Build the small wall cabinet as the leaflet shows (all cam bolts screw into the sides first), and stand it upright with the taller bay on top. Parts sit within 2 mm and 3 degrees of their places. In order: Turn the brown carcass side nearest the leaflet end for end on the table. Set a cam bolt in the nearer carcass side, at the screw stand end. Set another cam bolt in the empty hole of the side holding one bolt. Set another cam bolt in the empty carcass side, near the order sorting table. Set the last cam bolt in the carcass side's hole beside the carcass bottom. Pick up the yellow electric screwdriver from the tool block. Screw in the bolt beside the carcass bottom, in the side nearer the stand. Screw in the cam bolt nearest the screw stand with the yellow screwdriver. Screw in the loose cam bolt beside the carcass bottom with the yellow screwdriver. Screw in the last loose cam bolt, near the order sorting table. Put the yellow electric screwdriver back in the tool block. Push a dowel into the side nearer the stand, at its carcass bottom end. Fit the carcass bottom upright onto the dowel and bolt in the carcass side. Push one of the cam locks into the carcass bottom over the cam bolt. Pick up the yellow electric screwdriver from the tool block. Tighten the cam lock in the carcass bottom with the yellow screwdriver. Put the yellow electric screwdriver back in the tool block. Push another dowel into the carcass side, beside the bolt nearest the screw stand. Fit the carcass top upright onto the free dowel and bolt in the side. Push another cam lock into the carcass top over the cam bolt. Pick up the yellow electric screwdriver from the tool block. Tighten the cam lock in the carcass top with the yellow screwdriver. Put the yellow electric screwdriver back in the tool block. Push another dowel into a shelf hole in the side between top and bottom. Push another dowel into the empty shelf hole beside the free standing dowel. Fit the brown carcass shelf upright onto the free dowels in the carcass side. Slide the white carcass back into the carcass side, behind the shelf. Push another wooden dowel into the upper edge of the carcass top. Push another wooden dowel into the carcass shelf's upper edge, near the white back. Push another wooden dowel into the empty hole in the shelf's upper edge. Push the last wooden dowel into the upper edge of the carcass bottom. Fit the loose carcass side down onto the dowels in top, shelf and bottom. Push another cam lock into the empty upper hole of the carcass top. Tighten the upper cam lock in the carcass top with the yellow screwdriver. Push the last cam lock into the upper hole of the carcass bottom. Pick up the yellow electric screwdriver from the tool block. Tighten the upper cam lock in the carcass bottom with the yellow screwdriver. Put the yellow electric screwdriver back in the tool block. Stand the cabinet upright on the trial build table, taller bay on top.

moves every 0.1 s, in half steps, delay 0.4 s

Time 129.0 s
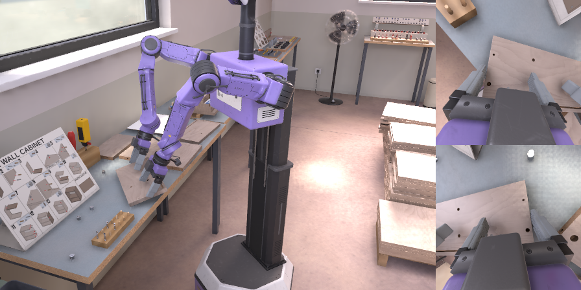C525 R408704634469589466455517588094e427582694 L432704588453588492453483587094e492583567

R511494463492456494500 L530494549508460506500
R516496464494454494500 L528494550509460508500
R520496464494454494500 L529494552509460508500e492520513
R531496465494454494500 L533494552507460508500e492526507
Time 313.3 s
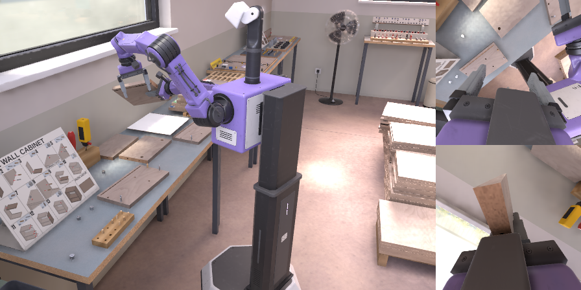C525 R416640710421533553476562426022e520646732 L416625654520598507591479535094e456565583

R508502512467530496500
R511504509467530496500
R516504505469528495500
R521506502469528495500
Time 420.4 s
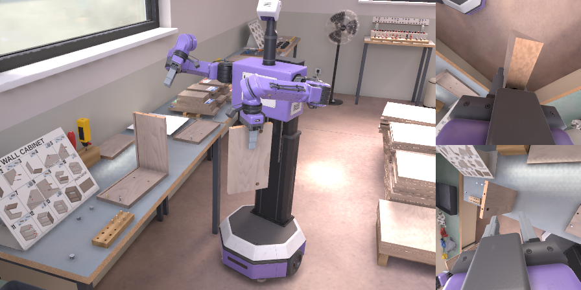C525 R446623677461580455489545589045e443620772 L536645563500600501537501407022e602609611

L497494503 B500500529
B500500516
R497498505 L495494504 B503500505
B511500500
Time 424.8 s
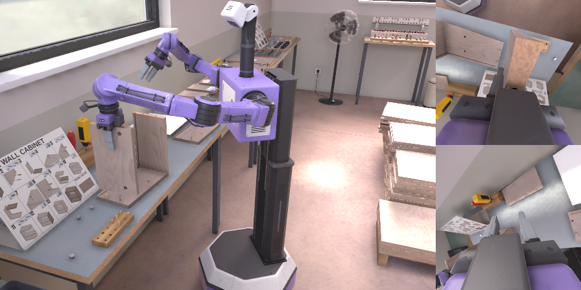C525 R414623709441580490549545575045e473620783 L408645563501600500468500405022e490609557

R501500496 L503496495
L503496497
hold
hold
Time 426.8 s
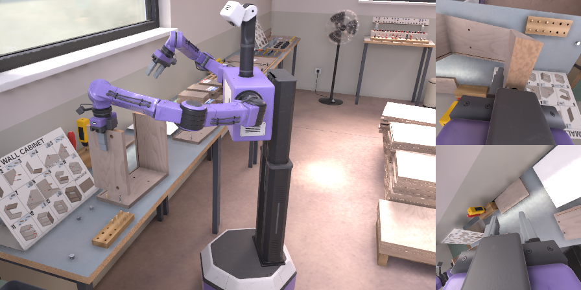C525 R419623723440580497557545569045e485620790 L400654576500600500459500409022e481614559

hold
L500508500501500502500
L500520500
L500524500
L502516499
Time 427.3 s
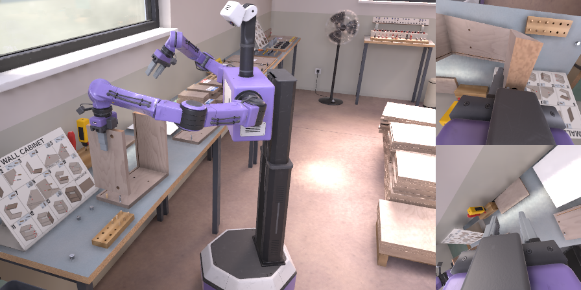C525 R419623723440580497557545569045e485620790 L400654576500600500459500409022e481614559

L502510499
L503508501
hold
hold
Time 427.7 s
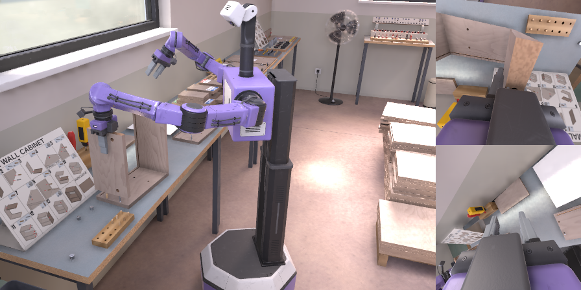C525 R419623723440580497557545569045e485620790 L400658576500600500458500409022e481616558

hold
L500500500
L500504500
L500508500
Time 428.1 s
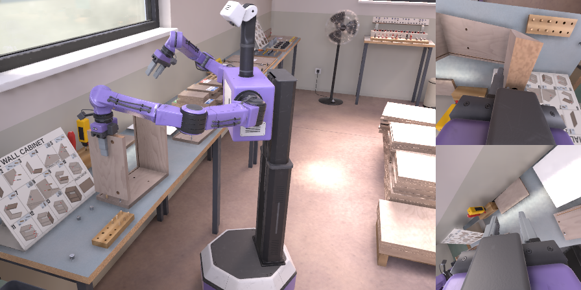C525 R419623723440580497557545569045e485620790 L400660576500600500459500409022e481617558

L501508502
hold
L501502502498498501500
hold
hold
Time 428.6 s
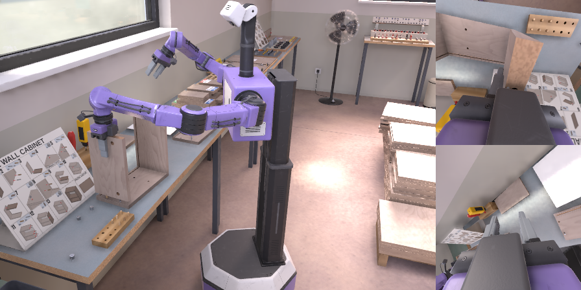C525 R419623723440580497557545569045e485620790 L400661576500600500458500409022e481618558

hold
L499506498
L499510498
L499514498500498500500
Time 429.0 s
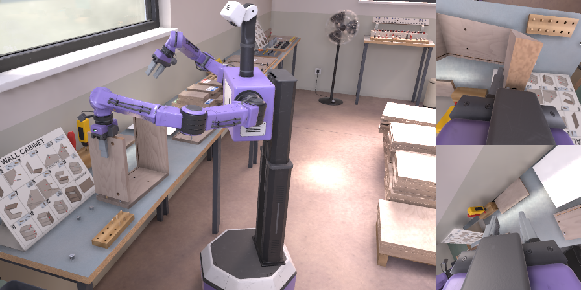C525 R419623723440580497557545569045e485620790 L400661576500600500458500409022e481618558

L500516500
L500520500
L499522498
L499524498
L499526498
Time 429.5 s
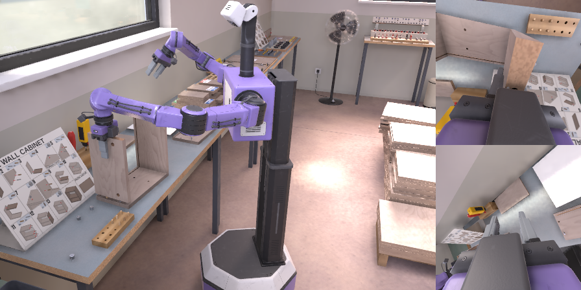C525 R419623723440580497557545569045e485620790 L400662576499600500458500409022e481619558

L497524499499498498500
hold
hold
hold
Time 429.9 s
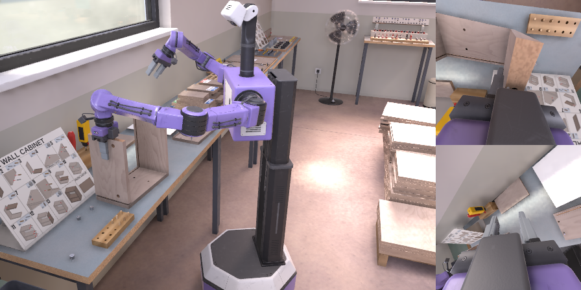C525 R420623723440580497557545569045e486620790 L400663576499600500458500409022e481619557

L499526498
L499530498
L499534498
L497534499
L497534499
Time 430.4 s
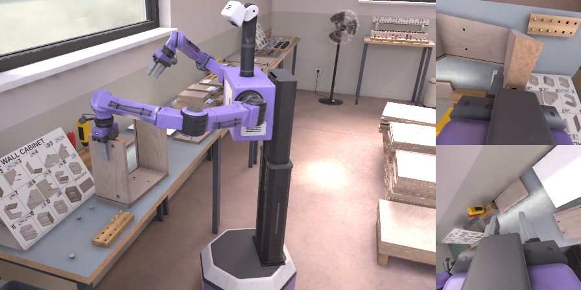C525 R420623723440580497557545569045e486620790 L400664576499600500458500409022e481619558

hold
hold
hold
L499534498
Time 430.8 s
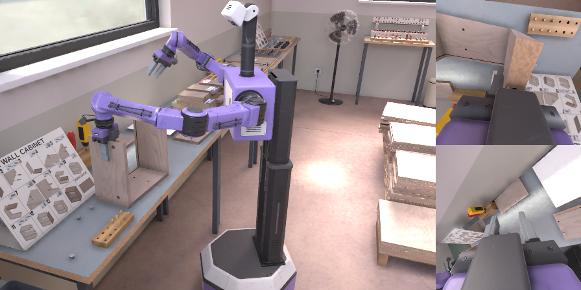C525 R420623723440580497557545569045e486620790 L400665576499600500458500409023e481620557

L499538498
L499542498
L499544498
L497546499
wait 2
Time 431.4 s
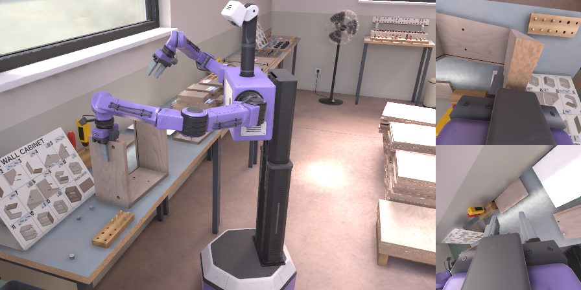C525 R420623724440580497557545569045e486620790 L400665576499600500458499409022e481620557

L499546496
hold
L499542496
L499524498
L500508500500498500520
L500504500
hold
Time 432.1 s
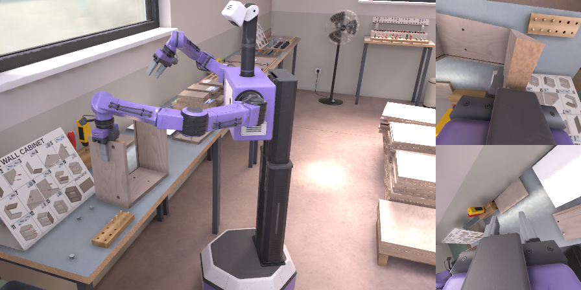C525 R420623724440580497557545569045e486620790 L400665576499600500458499409022e481620558

hold
hold
hold
hold
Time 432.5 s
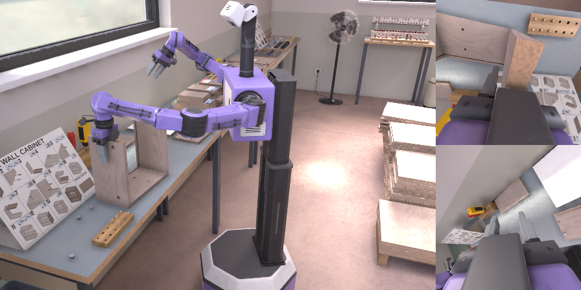C525 R419623723440580497557545569045e485620790 L400665576499600500459500409042e482620557

L500468500
L500432500
L501394502
L506382505
L521376512
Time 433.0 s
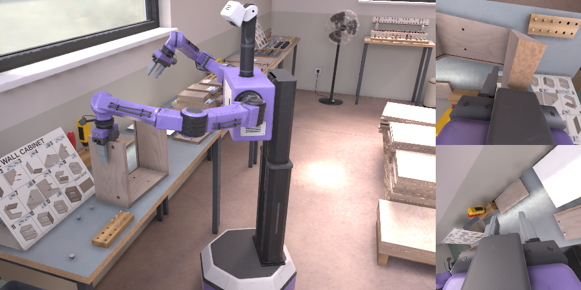C525 R419623723440580497557545569045e485620790 L400665576499600500459499409042e482620557

L539384523e515446502
L568416542e532470475
L588458554
L581504550
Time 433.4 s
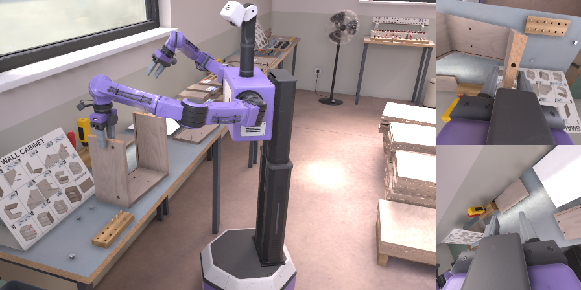C525 R419623723440580497557545569045e485620790 L400648576499600500459499409042e481612559

L556534533
L528538516
hold
hold
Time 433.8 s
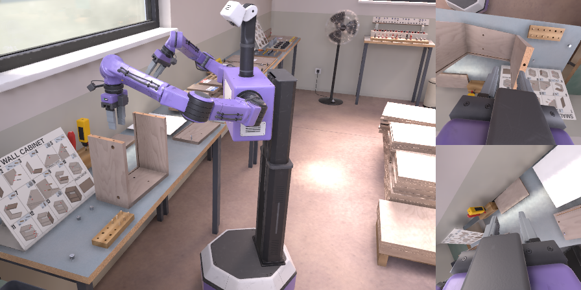C525 R419623723440580497557545569045e485620790 L414635585498600499459499409042e488606554

hold
hold
hold
hold
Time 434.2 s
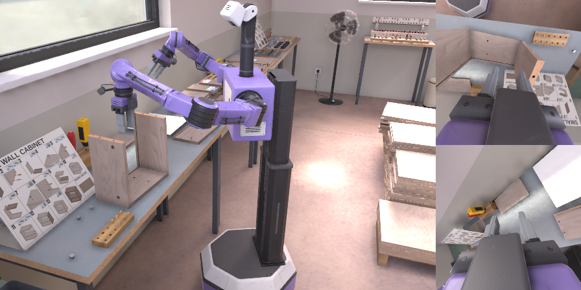C525 R419623723440580497557545569045e485620790 L417639587499600499459499409042e490609551

L497504499
L497504499
hold
hold
hold
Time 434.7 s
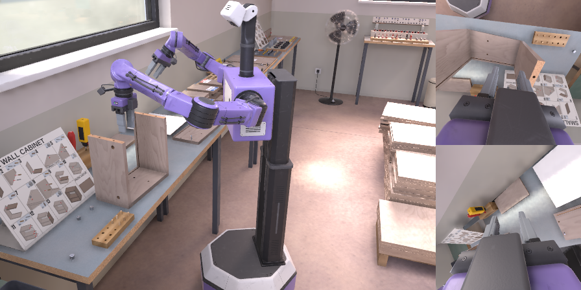C525 R419623723440580497557545569045e485620790 L417639587499600500459499409042e490609551

B500500498
B500500493
L500500500 B500500486
B500500478
L499500503 B500500471
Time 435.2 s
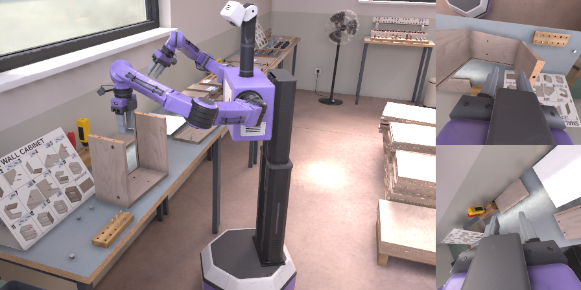C525 R419623723440580497557545569045e485620790 L417640587499600500459499409042e489609552

R501500504 B500500464
B500500457
L501500502 B500500450
B500500444
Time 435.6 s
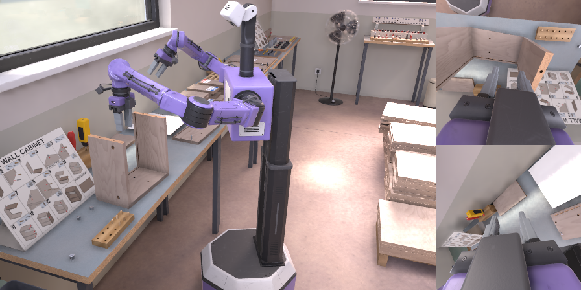C525 R422623730440580500561545565045e492620793 L412640594499600500454499411042e483609555

B500500439
L501498502 B500500434
R503500501 B500500429
L501498502 B500500424
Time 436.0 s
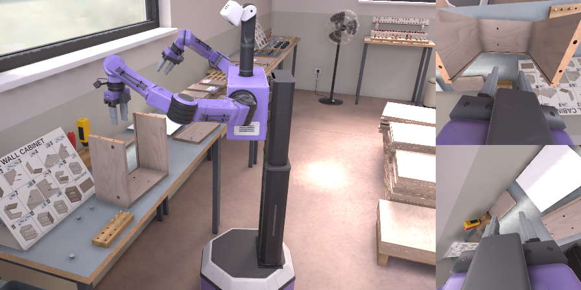C525 R431623744441580507568545558045e505620798 L404640610499600500444499417042e472609562

R503500501 L501500502 B500500420
B500500417
B500500415
B500500413
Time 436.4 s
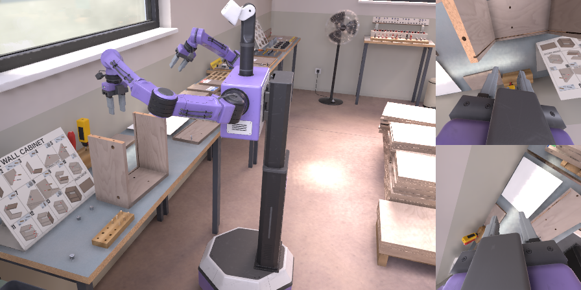C525 R448623765443580519578545544045e530620803 L396640639499600500429499429042e454609577

B500500412
B500500411
B500500411
B500500412
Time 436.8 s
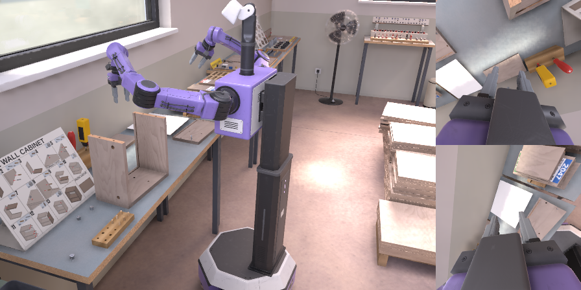C525 R474623786449580532586545524045e563620803 L393640676499600500414499448042e435609602

B500500413
B500500415
B500500418
B500500421
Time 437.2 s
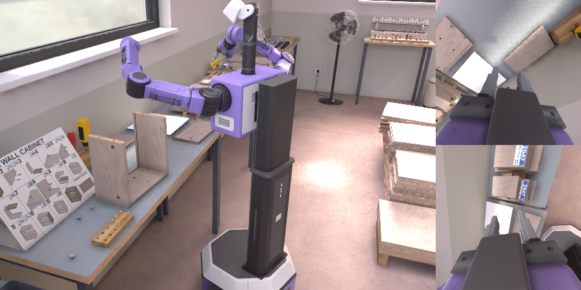C525 R506623801459580543589545501045e596620795 L400640714499600500404499472042e422609632

B500500425
B500500429
B500500435
B500500440
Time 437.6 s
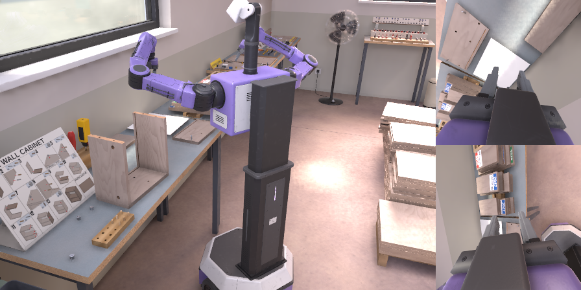C525 R539623806471580552587545480045e626620779 L416640748499600500400499496042e417609663

B500500446
B500500452
R498500501 L497500499 B500500459
B500500465
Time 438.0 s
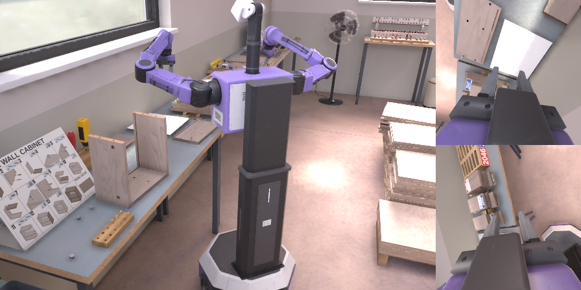C525 R567623805481580557581545463045e647620760 L434640772499600501401499516042e419609690

B500500472
L497500499 B500500480
R497498499 B500500488
R496498499 L497500497
